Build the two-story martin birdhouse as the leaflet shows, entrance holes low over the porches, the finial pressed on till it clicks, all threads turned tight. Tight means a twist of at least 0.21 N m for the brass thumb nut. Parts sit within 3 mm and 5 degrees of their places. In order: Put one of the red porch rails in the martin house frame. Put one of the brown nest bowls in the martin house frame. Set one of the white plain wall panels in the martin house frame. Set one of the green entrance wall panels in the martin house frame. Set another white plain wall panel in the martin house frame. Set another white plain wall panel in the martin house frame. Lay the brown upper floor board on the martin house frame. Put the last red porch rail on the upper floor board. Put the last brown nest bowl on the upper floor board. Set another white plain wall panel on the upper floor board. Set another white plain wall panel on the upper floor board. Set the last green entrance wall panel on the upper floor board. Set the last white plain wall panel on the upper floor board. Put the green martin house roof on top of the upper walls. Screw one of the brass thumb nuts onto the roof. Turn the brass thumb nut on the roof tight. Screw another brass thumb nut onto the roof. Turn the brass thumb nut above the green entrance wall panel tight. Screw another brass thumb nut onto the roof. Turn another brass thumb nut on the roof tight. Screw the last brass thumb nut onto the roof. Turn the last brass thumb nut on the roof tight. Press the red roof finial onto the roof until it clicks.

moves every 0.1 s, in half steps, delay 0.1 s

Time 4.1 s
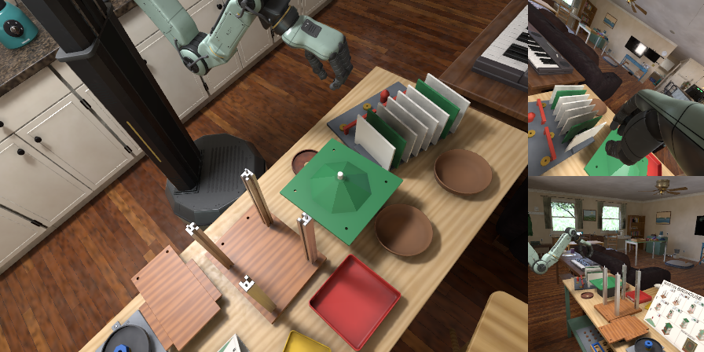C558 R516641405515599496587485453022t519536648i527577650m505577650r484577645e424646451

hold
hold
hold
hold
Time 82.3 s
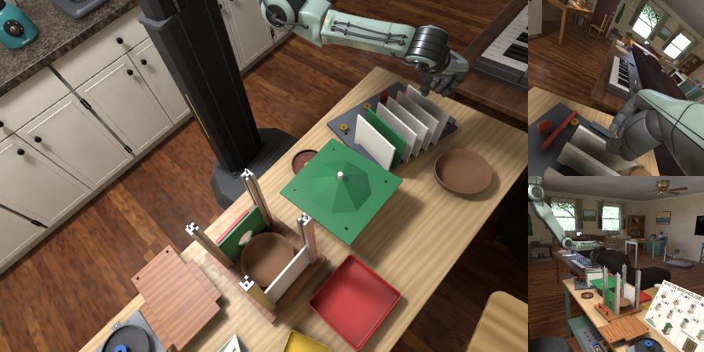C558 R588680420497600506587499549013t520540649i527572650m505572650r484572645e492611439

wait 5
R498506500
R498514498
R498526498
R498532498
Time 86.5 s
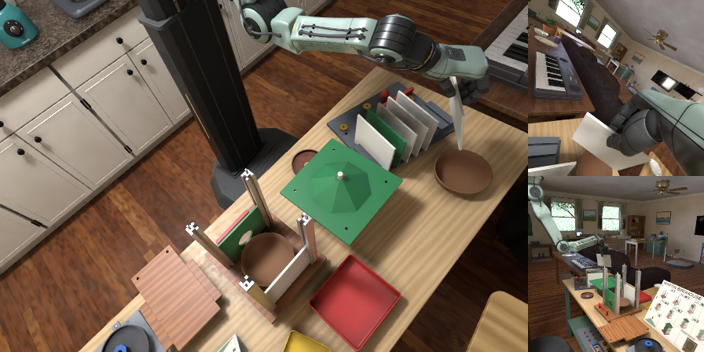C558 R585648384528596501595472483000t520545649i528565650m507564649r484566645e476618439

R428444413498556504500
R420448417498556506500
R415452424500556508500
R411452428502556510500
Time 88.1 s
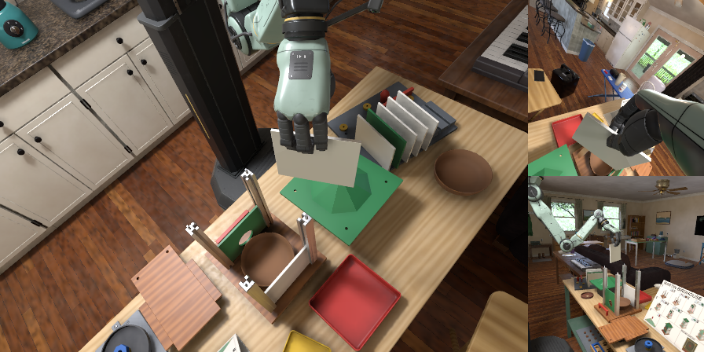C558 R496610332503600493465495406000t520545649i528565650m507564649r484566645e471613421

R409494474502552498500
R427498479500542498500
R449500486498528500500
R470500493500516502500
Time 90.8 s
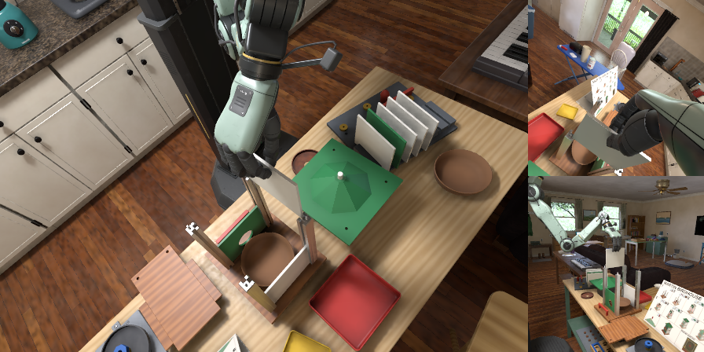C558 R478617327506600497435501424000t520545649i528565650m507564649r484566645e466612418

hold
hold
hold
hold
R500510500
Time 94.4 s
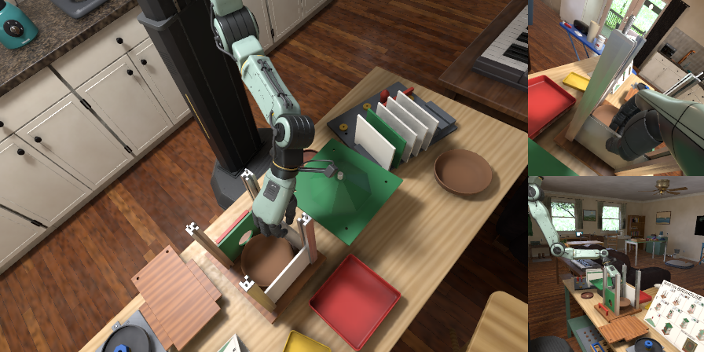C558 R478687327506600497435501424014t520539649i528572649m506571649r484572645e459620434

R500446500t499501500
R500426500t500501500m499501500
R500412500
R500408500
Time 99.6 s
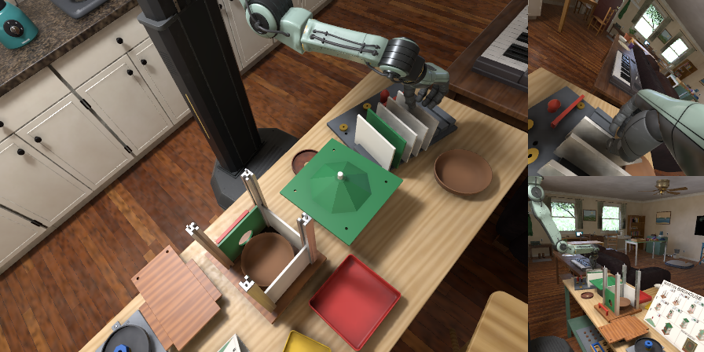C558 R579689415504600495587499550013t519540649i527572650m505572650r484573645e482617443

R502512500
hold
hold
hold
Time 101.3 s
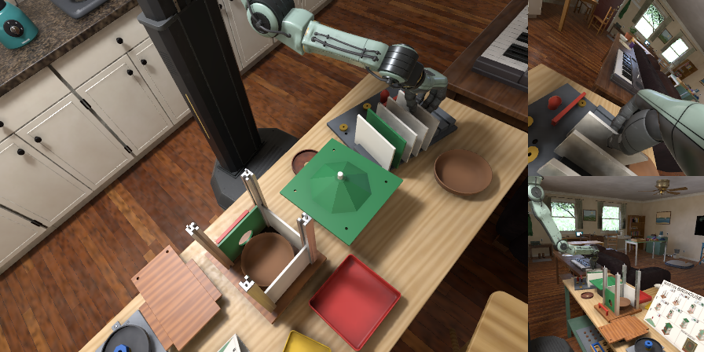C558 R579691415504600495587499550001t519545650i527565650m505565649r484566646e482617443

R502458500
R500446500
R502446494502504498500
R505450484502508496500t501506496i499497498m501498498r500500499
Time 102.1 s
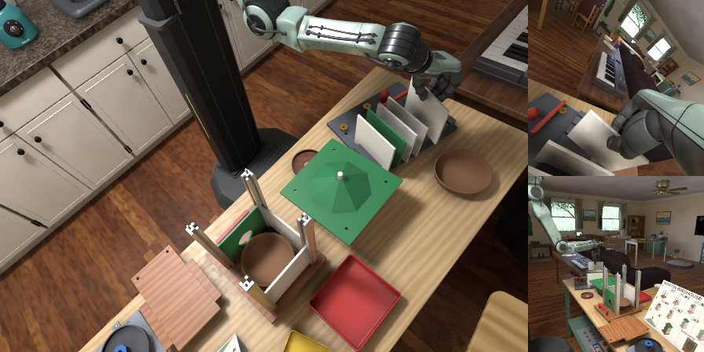C558 R583669405514599495593488534002t520543648i527565649m506564647r484566645e478618442

R498428402497546482500t500516496i501492498m500495499
R486430403495546486500
R474436401492546490500
R466438401492548492500
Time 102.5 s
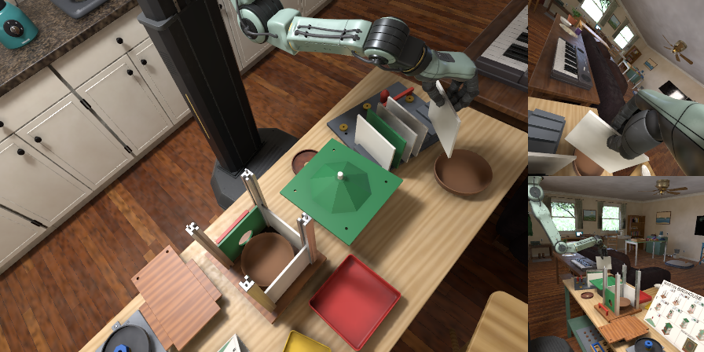C558 R581653383524596487597476502001t520545649i528565650m506565649r484566645e474619441

R456440404492548496500t501515495i498497498m499497498
R448442406492548500500m499496498
R442444408492548502500i498496498m500494497
R436448411494546504500i499491496m501492496
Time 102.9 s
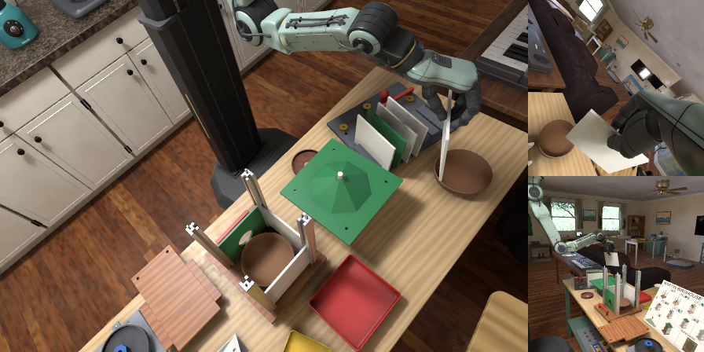C558 R573642364520595476592473472001t520546648i527567650m505565649r484566645e473619439

R430450413494546506500m501491495
R426450415496546506500m501491495
R422452419496548506500
R418454422498548508500
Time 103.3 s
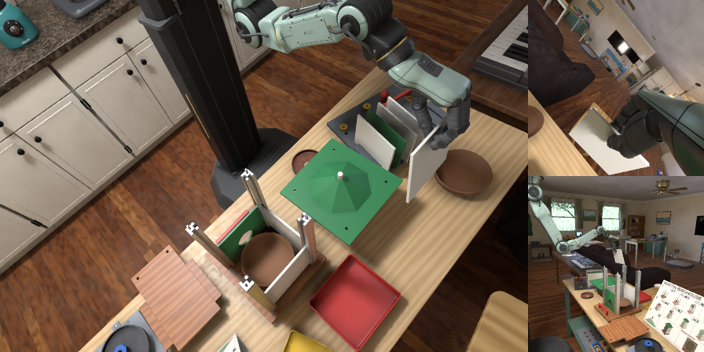C558 R555629342506595468575475439000t520545648i526566649m505563648r484566645e474617433

R415456424500546508500
R411458428500546506500
R405460430500546506500
R401462434502546506500
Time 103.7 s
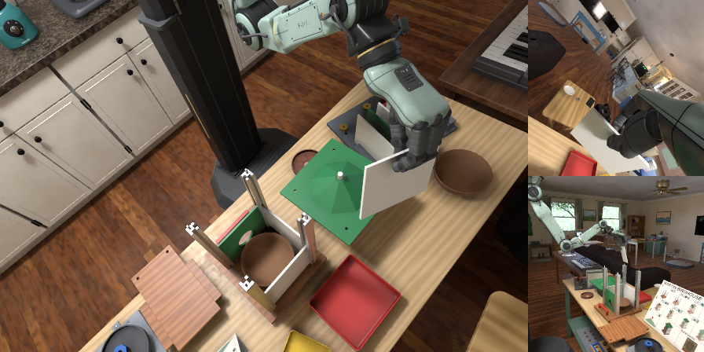C558 R535620325492595469551477417000t520545648i526566649m505563647r484566645e476613425

R397466438506548504500
R393470443506548504500
R390472447506548502500
R388476451508548500500
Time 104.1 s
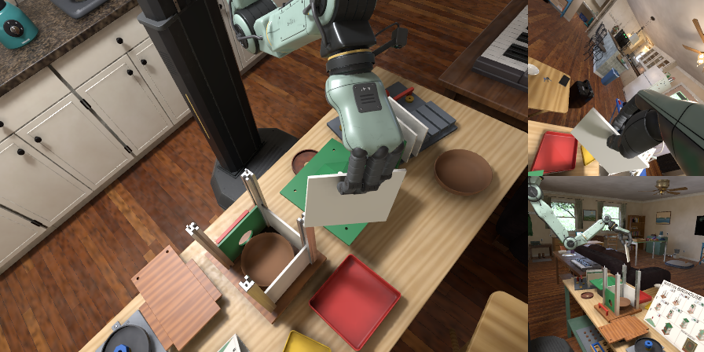C558 R512613312481596478519482403000t520545648i526566649m505563647r484566645e475607414

R382478457508548498500
R380482461508548496500
R378488465508550492500
R377492469508550490500
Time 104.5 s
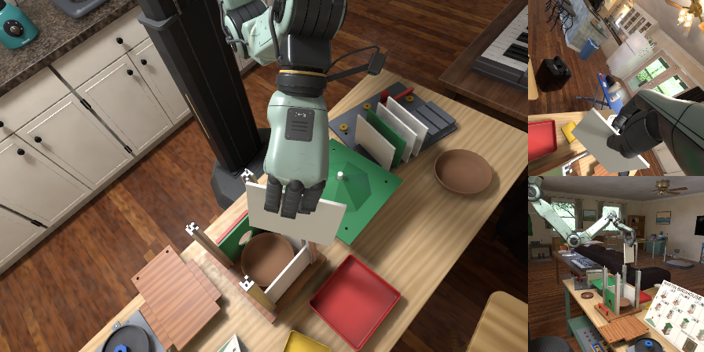C558 R486608303480598492482488402000t520545648i526566649m505563647r484566645e470602404

R377498473506548490500
R381502477504546490500
R397502483500540490500
R417504488500532492500
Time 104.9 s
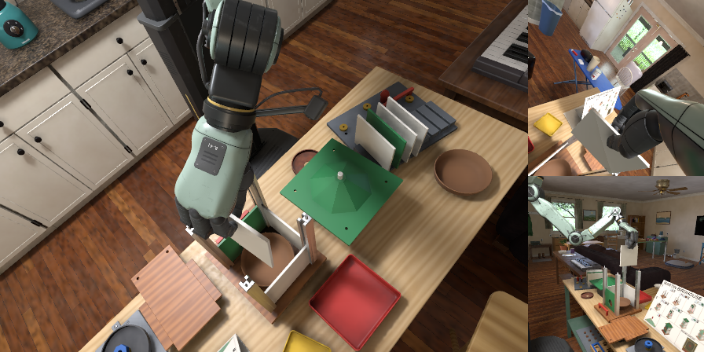C558 R460609298488599501448495415000t520545648i526566649m505563647r484566645e461597396

R446504492500522494500
R470502497498514498500
R486500501
hold
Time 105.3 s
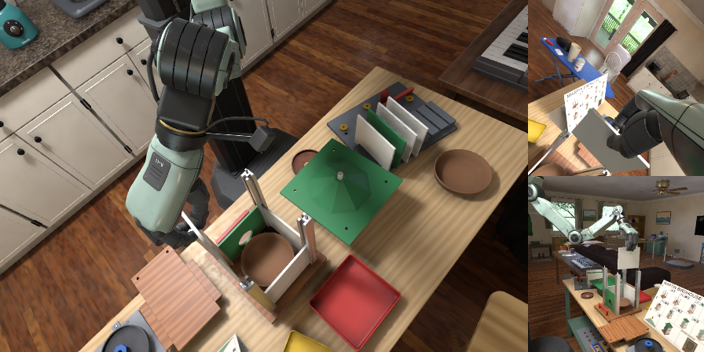C558 R449609296493600502435497424000t520545648i526566649m505563647r484566645e458596394

hold
hold
hold
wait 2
R500500500500498498500
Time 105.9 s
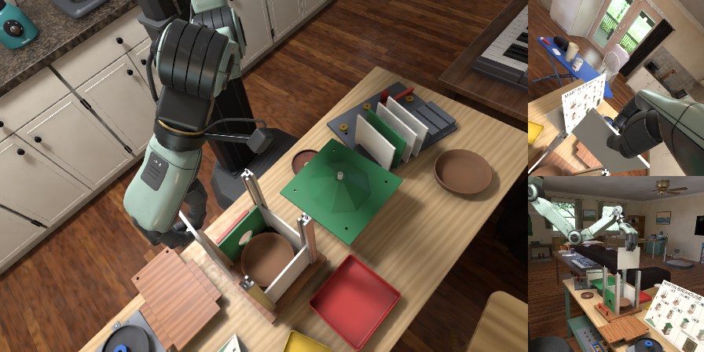C558 R449609296492600502435496424000t520545648i526566649m505563647r484566645e458596395

R500500500500496498500
R500502498502494498500
R500502498502490496500
R498502498500488494500
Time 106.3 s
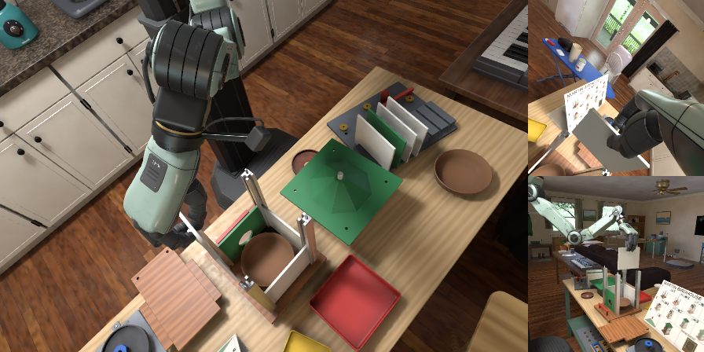C558 R449610296494600502439498421000t520545648i526566649m505563647r484566645e457597395

R498502500500490494500
R498502500500492496500
hold
hold
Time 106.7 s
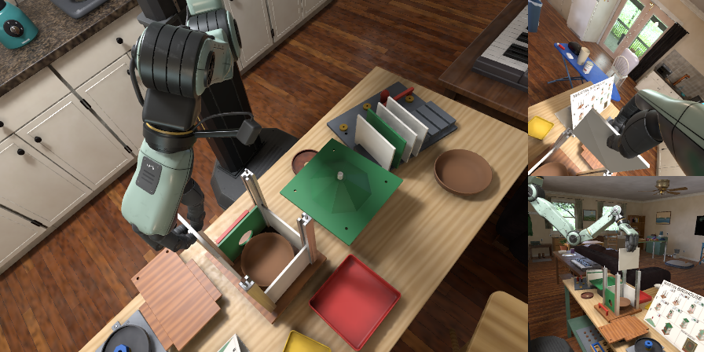C558 R449610296497600502444500417000t520545648i526566649m505563647r484566645e455597395

hold
hold
hold
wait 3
R500506500
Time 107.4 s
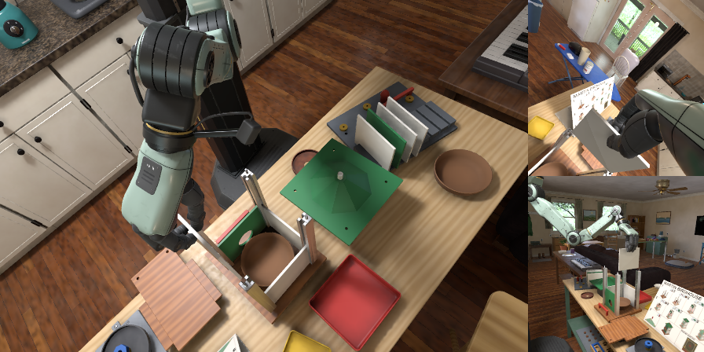C558 R449610296497600502444500417000t520545648i526566649m505563647r484566645e455598395

R500512500500498500500
R500518500
R500518500
R500516502
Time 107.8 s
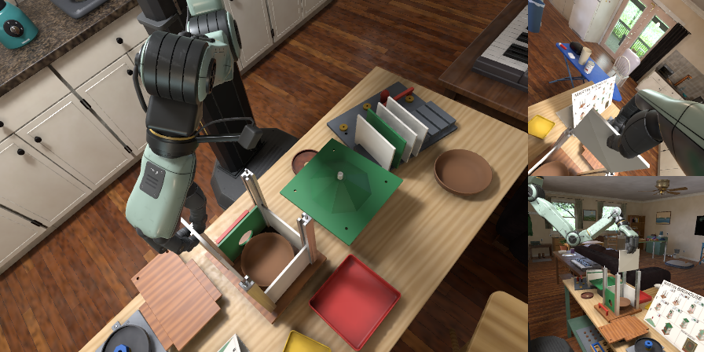C558 R449614296497600502445500417000t520545648i526566649m505563647r484566645e455599397

R500514502
R500512500
R500510500
R500510500
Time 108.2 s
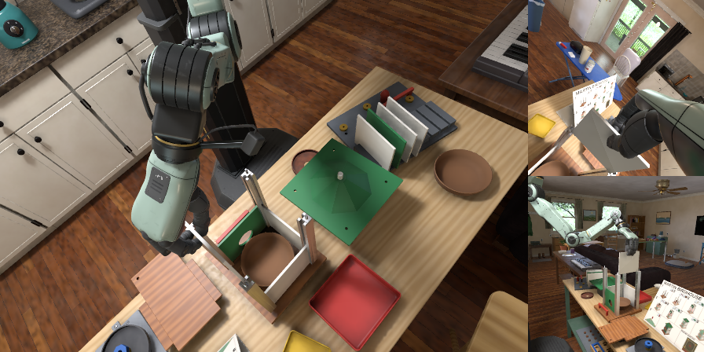C558 R449617296497600502445500417000t520545648i526566649m505563647r484566645e454600398

R500510500
hold
hold
hold
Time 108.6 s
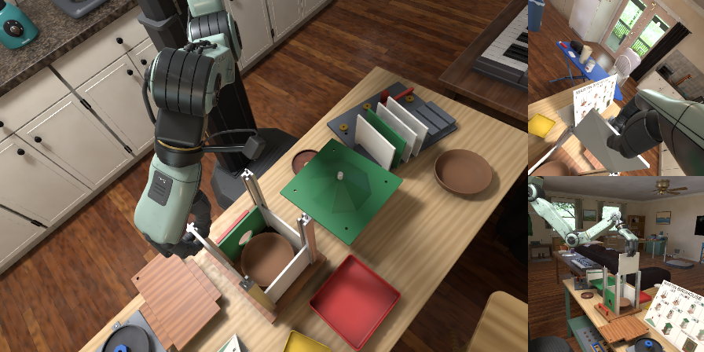C558 R449618296497600502445500417000t520545648i526566649m505563647r484566645e454600398

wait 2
R500510502
R500526502
R500548500
R500568500
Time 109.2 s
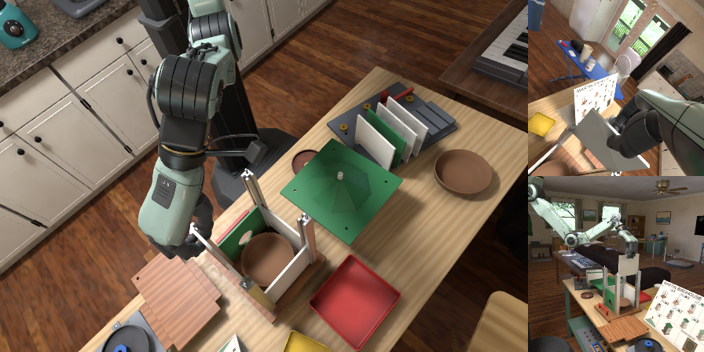C558 R449624296497600502445500417000t520545648i526566649m505563647r484566645e454602400

R500580500
R500586500
R500586500
R500586502
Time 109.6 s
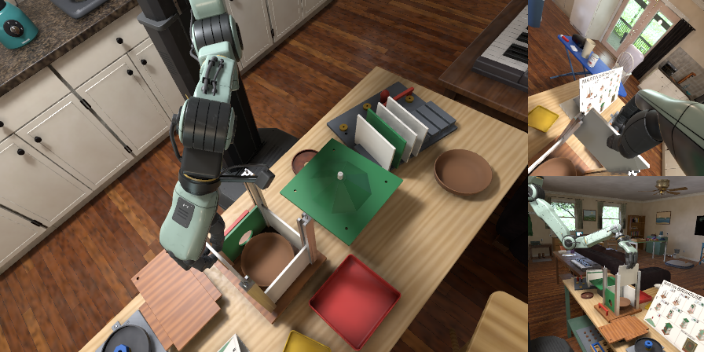C558 R449643296497600503445501417000t520545648i526566649m505563647r484566645e454606405

R500586500
R500586500
R500588500
R500588500
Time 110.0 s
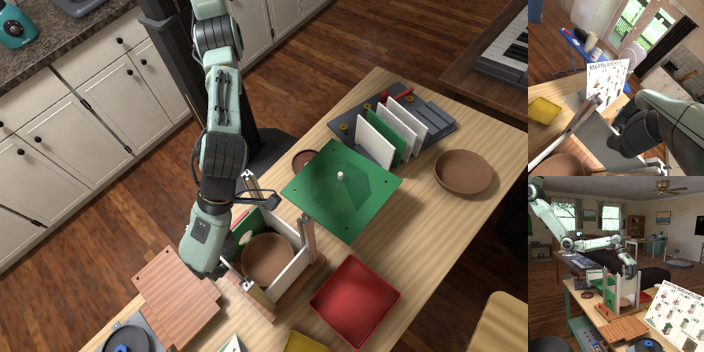C558 R449662296497600503445501417000t520545649i526566649m505563647r484566645e453608407

R500586500
R500584500
R500578500
R500568500
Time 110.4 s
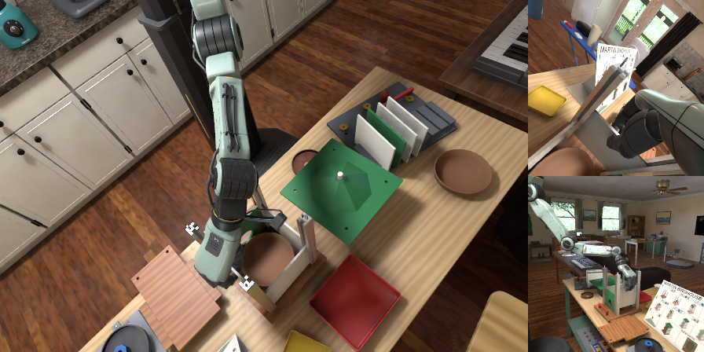C558 R449681296497600503445501417000t520545649i526566649m505563647r484566645e453606406

R500548500
R500526498
R500510500
hold
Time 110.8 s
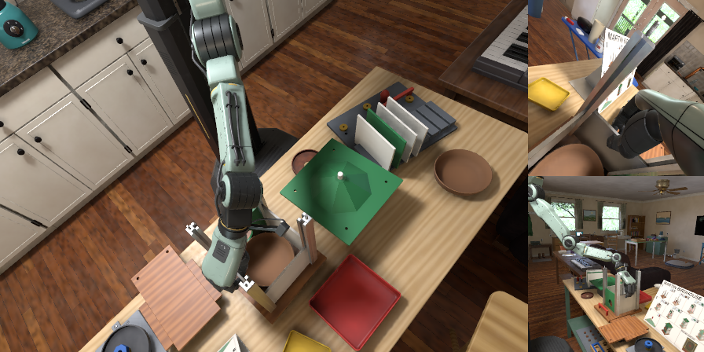C558 R449688296497600502445500417000t520545649i526566649m505563647r484566645e454605404

R500500500
hold
Rt501511497i501497500m500500501
Rt500504499i500499500m500500501
Rt500499500i500500499m500500499
Ri499500499m500500499r500501500
Rt500499500i500501500r500502500
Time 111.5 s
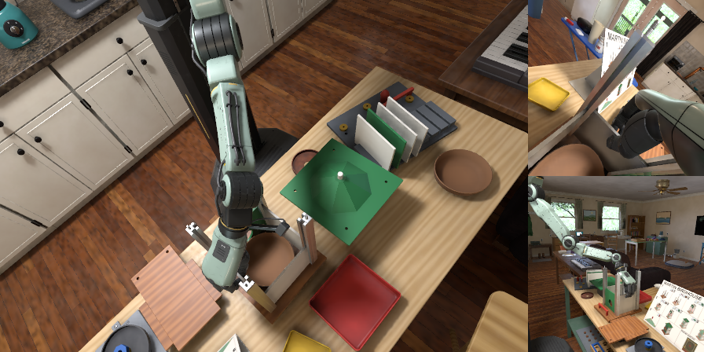C558 R449688296497600502445500417003t520543649i526567649m505564648r484566645e454605404

Ri500501500m500501500
Rt500498500i500503500m500503500r500503500
Ri500502500r500503500
Rt500498499i500501500
R500492500m500503501r500503500
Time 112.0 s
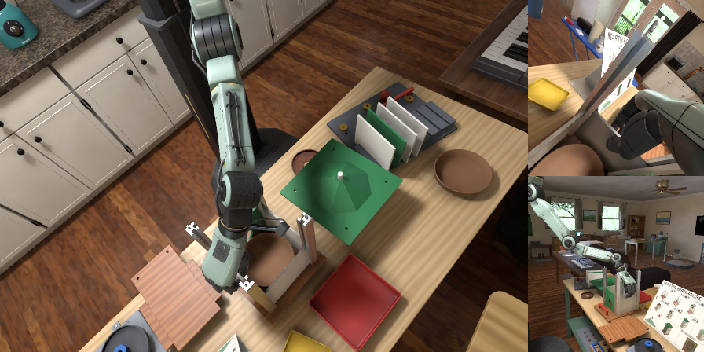C558 R449688296497600502445500417008t520541649i526570649m505566647r484570645e454605404

R500480500t500499500i501501501m500504502
R500460500i501502501m500504502
R500440500m500503501
R500424500
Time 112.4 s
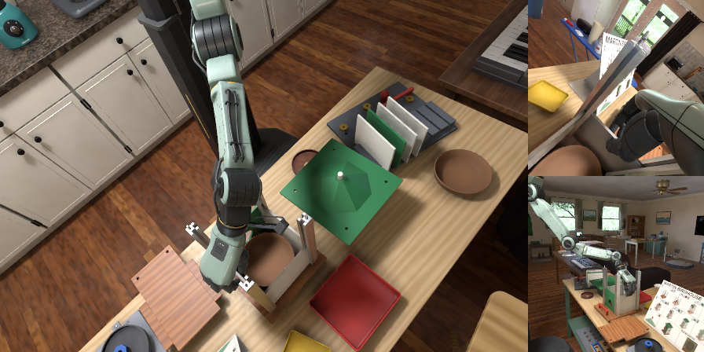C558 R449682296497600502445500417012t520540649i527571650m505571649r484573645e453607406

R500416502
R500412500
R500412500
R500418500
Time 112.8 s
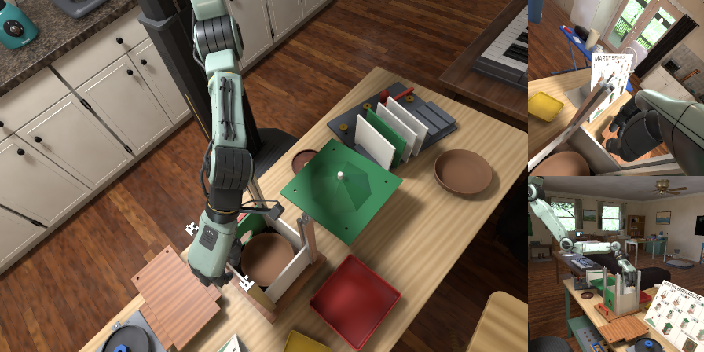C558 R449663296497600501445499417013t520540649i527572650m505572649r484573645e453608408

R500428500
R502448498
R502468498
R500486500
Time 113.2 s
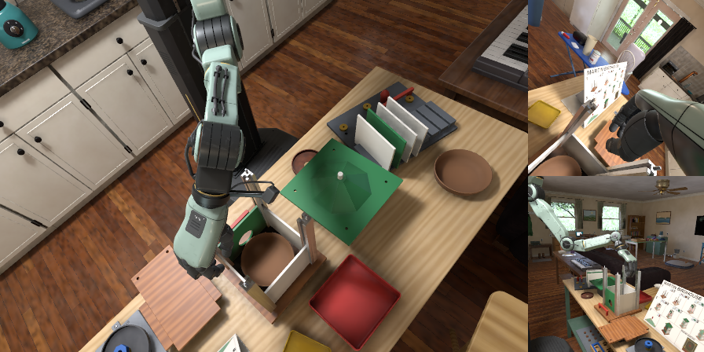C558 R449650296497600502445500417013t520540649i527572650m505572649r484573645e453607407

R500496500
hold
hold
Ri500501500
Rt499492502i500512501m500505501r500501500
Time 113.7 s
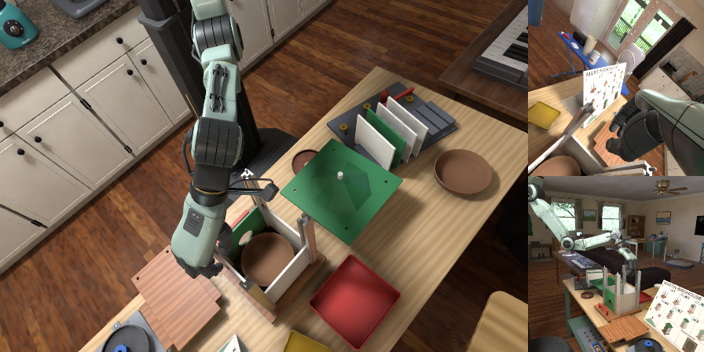C558 R449649296497600502445500417013t520540649i527572650m505572649r484573645e453607406

Rt498467503i501539499m500526502r499513502
Rt499438492i500559490m500556494r499542499
Rt499433480i500567476m500565484r500565488
Rt498450476m500552479r501565478
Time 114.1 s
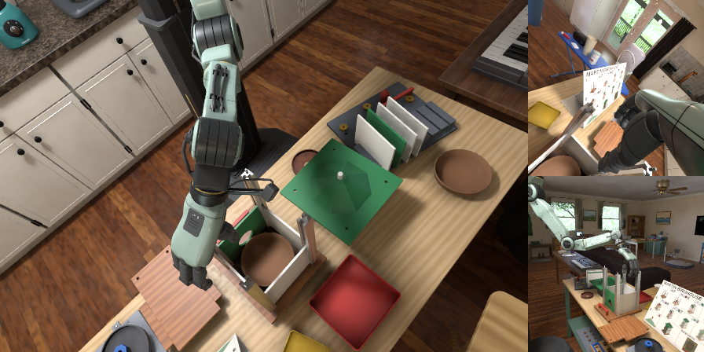C558 R449649296497600502445500417115t519483645i527631642m505624645r483613645e453607406

Rt499474481i500524485r502540481
Rt501490490i500508494m500515490
Rt502496496r500507494
R498500500t502501500i500498502m501500501r500499501
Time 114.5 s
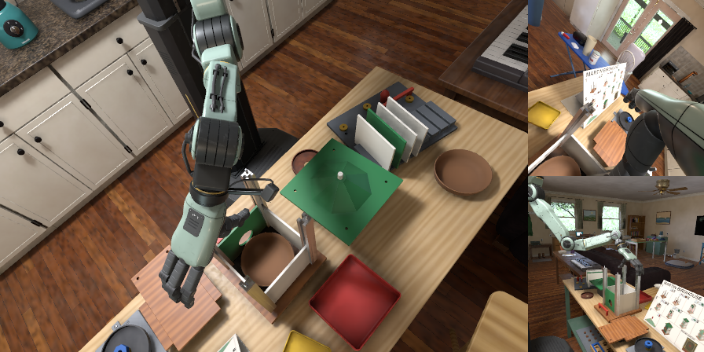C558 R449649296497600502445500417115t518457626i527655626m505653629r484652626e453607406

R490500504500500498500t501506504i500494506m501494506r500495505
R478500509t500508509i500490509m500490510r500495505
R459502516500502498500t500508508i500494505m500495504r500495505
R439502525500502496500t500504505i500494505m500495504r500495504
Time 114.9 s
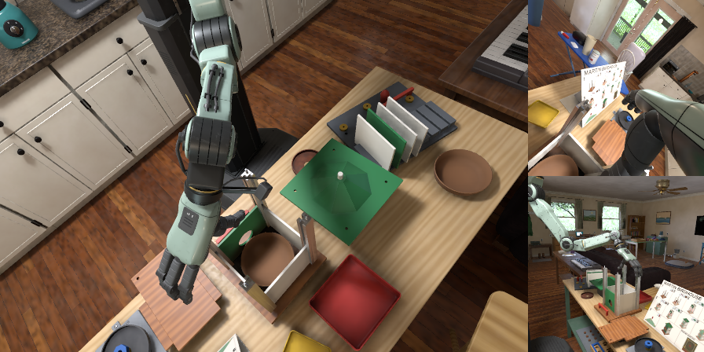C558 R444649298498600502444501417115t519464634i527647634m505646636r484649630e451608408

R416506536498502494500t500503503
R396512541498504494500
R388520537498506496500t500501500
R385528529498510496500t500504501i500495502m500497501
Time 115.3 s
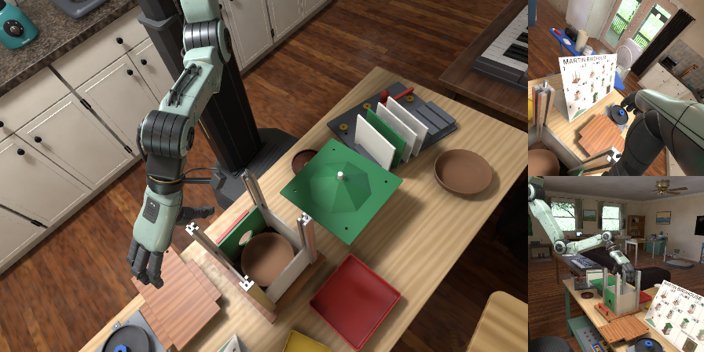C558 R423652305502600500442502418115t519468637i527644637m505644638r484645633e442613416

R387538517498512498500t500500499i500499500m499500500
R388546507498514500500m500501500
R390550503496516500500
R394550503494516502500i500501500
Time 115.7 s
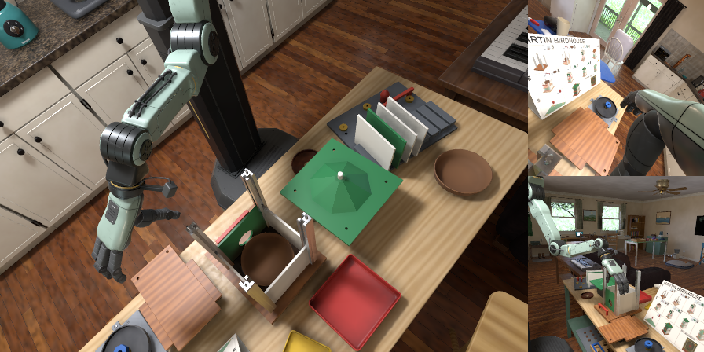C558 R401660307504600499436502424115t519469637i527642637m505644638r484645633e436613417

R408542504496514502500t501499500
R426532503496512502500t501500500
R450522502496508502500
R472514501498504502500
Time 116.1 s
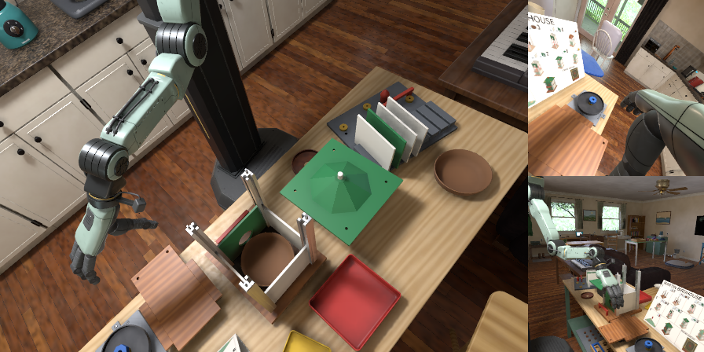C558 R382669308504600496428500430115t520469637i527643637m505644638r484645633e428611416

R488504501
hold
hold
hold
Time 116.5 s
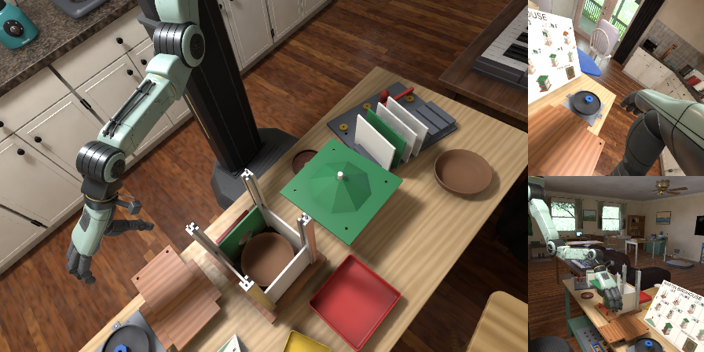C558 R379670308503600495428499431115t520469637i527643637m505644638r484645633e427611416

R500504498
R500512498e500512498
R500524500e500528500
R500538502e500540502
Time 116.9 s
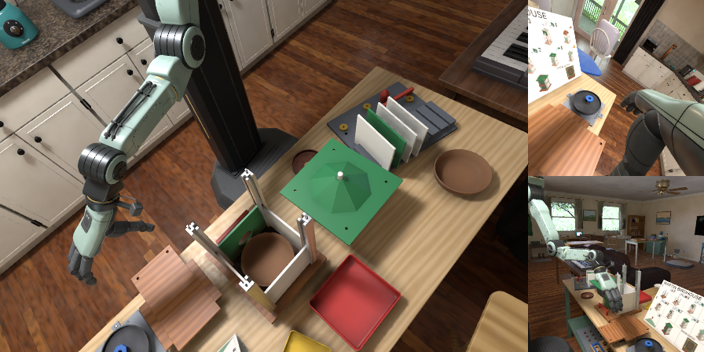C558 R379672308503600495428499431115t520469637i527643637m505644638r484645633e427612415

R500548500e500542500
R500554500e500542500
R500546500e500540500
R500540500e500540500
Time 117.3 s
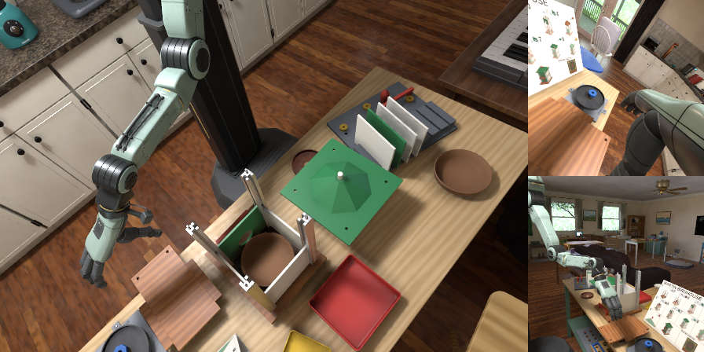C558 R379684308503600495428499431115t520469637i527643637m505644638r484645633e427623416

R500538500e500540500
R502538502e500540500
R502536500e500540500
R500540500e500540500
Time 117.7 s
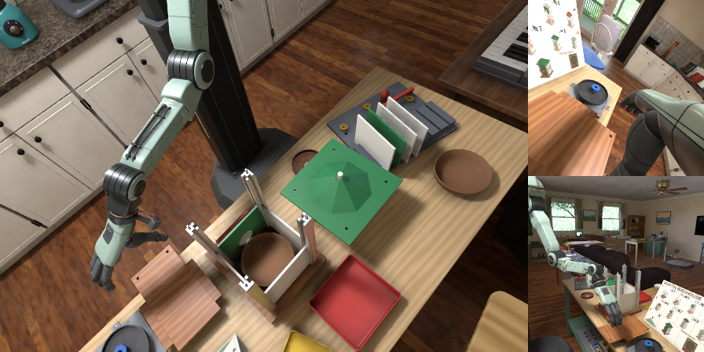C558 R380692308503600495428499431115t520469637i527643637m505644638r484645633e427632416

R500540500e500540500
R500540500e500540500
R500532500e500542500
R500518500e500534500
